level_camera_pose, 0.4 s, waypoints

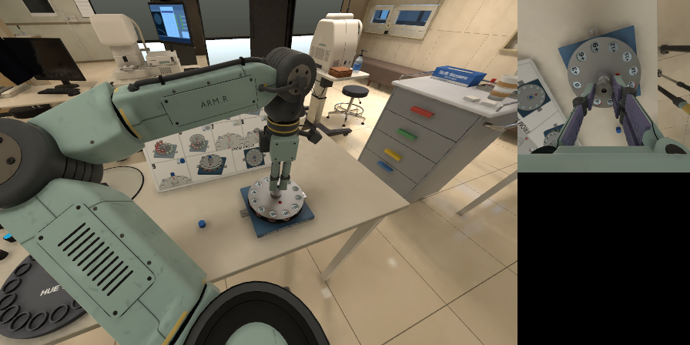R 48 324 316, 0 100 0, 8 0 -100, 28. Base. Camera 435, 0 69 72, 100 0 0
R512581329500600500508500400028 B500500500

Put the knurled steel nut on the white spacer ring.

R512585329500600500508500400018
